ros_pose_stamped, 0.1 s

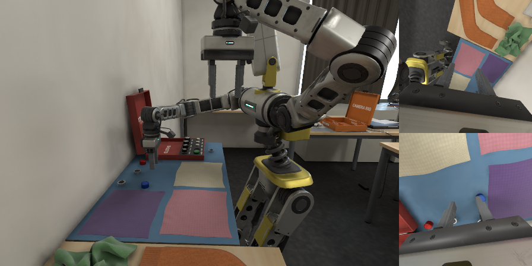R 509 -23 86, -1 -1 -100, 20 98 -1, 46. L 314 337 412, 0 0 -100, 100 -2 0, 50. Base. Camera 461 841 466, -16 -95 -28, -99 17 0
right_pose: {position: {x: 0.5090, y: -0.0226, z: 0.0859}, orientation: {x: -0.101, y: -0.995, z: 0.004, w: 0.003}}
right_gripper: {position: 0.0459}
left_pose: {position: {x: 0.3143, y: 0.3366, z: 0.4118}, orientation: {x: -0.716, y: -0.698, z: 0.000, w: 0.000}}
left_gripper: {position: 0.0496}
base: {forward: 0.0000, left: 0.0000, turn_left: 0.000}

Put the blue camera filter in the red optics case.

right_pose: {position: {x: 0.5389, y: 0.0031, z: 0.0819}, orientation: {x: -0.100, y: -0.995, z: 0.002, w: -0.001}}
left_pose: {position: {x: 0.3144, y: 0.3366, z: 0.4115}, orientation: {x: -0.716, y: -0.698, z: 0.001, w: 0.000}}
base: {forward: -0.0002, left: 0.0000, turn_left: 0.000}
